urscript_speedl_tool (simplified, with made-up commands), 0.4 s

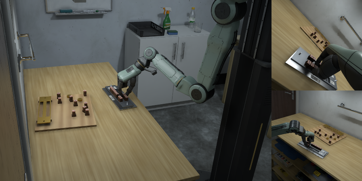R -32 731 1476, -13 99 10, -92 -9 -37, 4, tips 19 41 149, 21 73 150, 8 54 76, -13 51 67. Base. Camera 774, 2 43 90, 100 -4 0

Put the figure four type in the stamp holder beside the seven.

speedl(in_tool([-0.004, -0.002, -0.024, 0.00, 0.00, 0.00]), a=5)
rq_move(234)
set_thumb([-0.001, -0.012, 0.000])
set_index([-0.003, 0.011, 0.000])
set_middle([0.000, 0.000, 0.000])
set_ring([0.000, 0.000, 0.000])
set_base([0.000, 0.000, 0.000])
